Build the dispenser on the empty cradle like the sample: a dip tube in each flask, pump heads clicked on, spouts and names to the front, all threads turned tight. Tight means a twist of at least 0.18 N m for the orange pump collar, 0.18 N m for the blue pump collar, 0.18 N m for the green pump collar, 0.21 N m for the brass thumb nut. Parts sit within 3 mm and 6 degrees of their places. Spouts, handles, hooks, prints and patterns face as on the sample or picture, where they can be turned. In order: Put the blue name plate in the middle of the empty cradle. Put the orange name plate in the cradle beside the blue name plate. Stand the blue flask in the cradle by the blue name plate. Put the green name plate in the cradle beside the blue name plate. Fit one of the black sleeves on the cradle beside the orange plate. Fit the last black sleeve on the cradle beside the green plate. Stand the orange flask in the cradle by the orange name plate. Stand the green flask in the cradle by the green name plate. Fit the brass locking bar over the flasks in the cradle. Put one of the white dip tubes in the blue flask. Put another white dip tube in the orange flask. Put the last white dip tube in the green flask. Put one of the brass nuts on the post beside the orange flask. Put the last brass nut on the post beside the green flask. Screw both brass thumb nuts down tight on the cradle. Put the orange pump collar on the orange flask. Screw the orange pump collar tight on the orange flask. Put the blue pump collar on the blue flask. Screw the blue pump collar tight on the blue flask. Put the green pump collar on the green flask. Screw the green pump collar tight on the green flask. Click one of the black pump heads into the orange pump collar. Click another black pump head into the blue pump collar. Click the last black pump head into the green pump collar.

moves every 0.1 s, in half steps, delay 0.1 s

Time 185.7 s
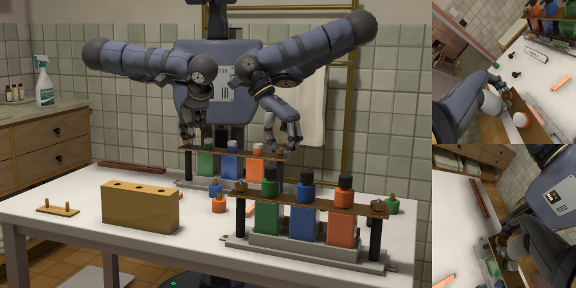C514 R480576572500600499478501598019t515529624i523564625m506561625r490543556l478542551e420520581 L539576546501600500420501560020t516470624i524434625m507436625r489457556l478458551e593502576

R498502499500584500500t504528490i498486496m499488495e441498524 L503502500500594500500t502473490i498516495e584516553
R498500499500592500500 L501502498500602500500i498517495m500510496r500499499
R498500499498592499500t507527490m499487494e427492539 L500502500500604500500
R498502499500588497500i498486495 L500502500500600500500
R497502500500586497500e435486545 L500502500500596500500e572544569
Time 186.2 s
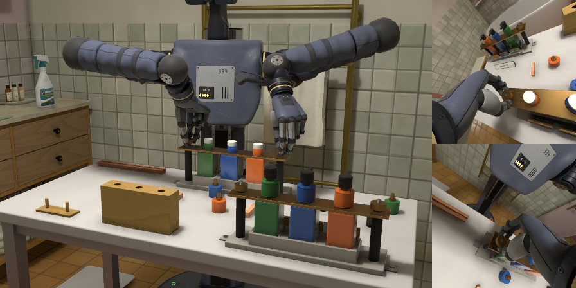C514 R480576572499600499552501586017t512530624i524563625m505561625r490543556l478542551e404519588 L540576546501600499491501600018t517469624i523434626m506438624r490457556l478458551e614508590

R496500502501580498500 L499502502500590500500
R496500502500572500500 L500502503499582502500
R496502502500568500500e460472542 L500502503502578501500
R497502503500568500500 L499502502502576501500t500475490l501500499
R497500503500566500500 L499502502500576500500e505532497
